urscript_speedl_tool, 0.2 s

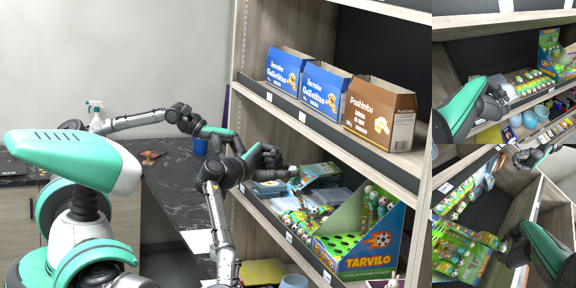R 205 524 1491, 100 3 3, -3 -6 100, 9, tips 15 30 124, 16 63 125, 7 45 62, -10 42 56, -22 42 51. L 85 621 1790, 37 81 -46, -93 30 -22, 5, tips 15 -37 125, 21 -57 125, 4 -57 125, -13 -57 122, -28 -60 109. Base. Camera 745, 2 30 95, 100 -5 0

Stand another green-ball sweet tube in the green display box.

speedl(in_tool([-0.008, -0.136, 0.034, 0.06, 0.01, 0.00]), a=5) # right
rq_move(255) # right
set_thumb([0.000, 0.000, 0.000]) # right
set_index([0.000, 0.000, 0.000]) # right
set_middle([0.000, 0.000, 0.000]) # right
set_ring([0.000, 0.000, 0.000]) # right
set_little([0.000, 0.000, 0.000]) # right
speedl(in_tool([0.000, 0.000, 0.000, 0.00, 0.00, 0.00]), a=5) # left
rq_move(241) # left
set_thumb([0.000, 0.000, 0.000]) # left
set_index([0.000, 0.000, 0.000]) # left
set_middle([0.000, 0.000, 0.000]) # left
set_ring([0.000, 0.000, 0.000]) # left
set_little([0.000, 0.000, 0.000]) # left
set_base([0.000, 0.000, 0.00])
